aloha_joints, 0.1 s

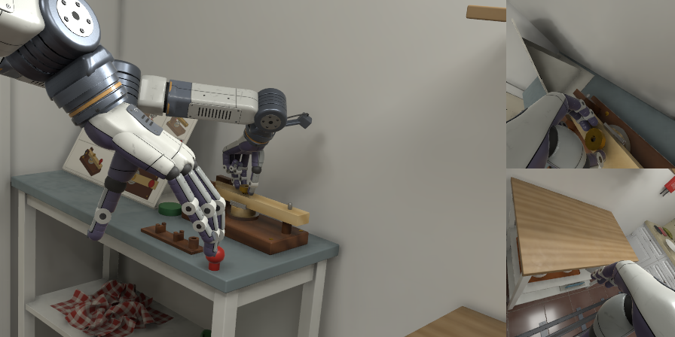R joints -31 118 30 128 -109 52 -113, 488 -282 1161, 0 0 -100, 100 0 0, 96, tips 15 -12 123, 21 106 124, 4 106 125, -13 107 122, -28 104 102. L joints 64 40 -54 41 29 -101 110, 599 576 982, 0 0 -100, 46 -89 0, 35, tips 15 -22 124, 24 -72 125, 7 -72 125, -10 -40 66, -22 -40 59. Torso joints 811. Base. Camera 562 -963 1409, 3 97 -24, 100 -1 8
[1.118, 0.699, -0.937, 0.710, 0.503, -1.760, 1.925, 0.37, 0.015, -0.022, 0.124, 0.024, -0.072, 0.125, 0.007, -0.072, 0.125, -0.010, -0.040, 0.066, -0.022, -0.040, 0.059, -0.542, 2.066, 0.523, 2.237, -1.899, 0.912, -1.964, 1.00, 0.015, -0.012, 0.123, 0.021, 0.106, 0.124, 0.004, 0.106, 0.125, -0.013, 0.107, 0.122, -0.028, 0.104, 0.102, 0.811, 0.000, 0.000, 0.000]

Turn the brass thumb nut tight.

[1.100, 0.721, -0.936, 0.760, 0.508, -1.760, 1.913, 0.29, 0.015, -0.024, 0.124, 0.024, -0.071, 0.125, 0.007, -0.071, 0.125, -0.010, -0.041, 0.065, -0.021, -0.039, 0.058, -0.541, 2.065, 0.523, 2.238, -1.900, 0.913, -1.964, 1.00, 0.015, -0.012, 0.123, 0.021, 0.106, 0.124, 0.004, 0.106, 0.125, -0.013, 0.107, 0.122, -0.028, 0.104, 0.102, 0.811, 0.000, 0.000, 0.001]
